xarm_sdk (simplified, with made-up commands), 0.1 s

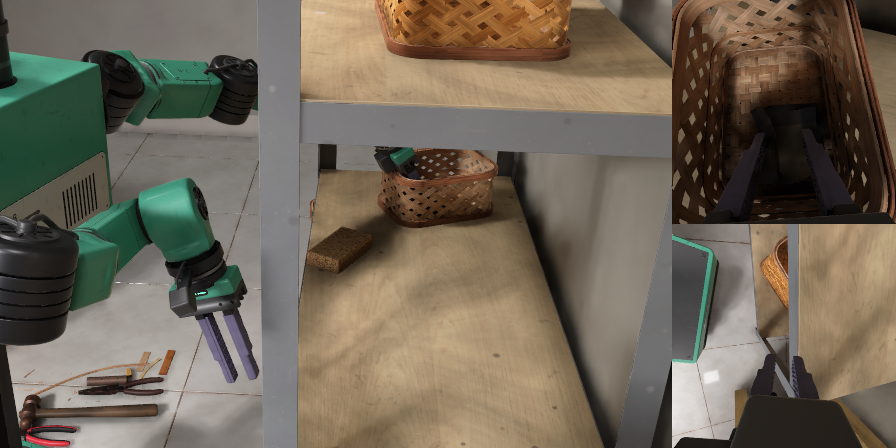R 361 24 657, 31 7 -95, 93 17 32, 18. L 413 723 612, 36 34 -87, 67 -74 -1, 40. Camera 768 -787 1312, -30 85 -44, 94 34 3
right.set_servo_cartesian([361.5, 24.3, 656.7, 161.5, -0.6, 100.6])
right.set_gripper_position(194)
left.set_servo_cartesian([413.2, 722.9, 611.7, -179.3, -29.5, 41.6])
left.set_gripper_position(426)

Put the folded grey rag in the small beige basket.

right.set_servo_cartesian([361.5, 24.1, 656.7, 161.5, -0.7, 100.6])
left.set_servo_cartesian([415.9, 719.1, 611.1, -179.9, -29.4, 41.9])
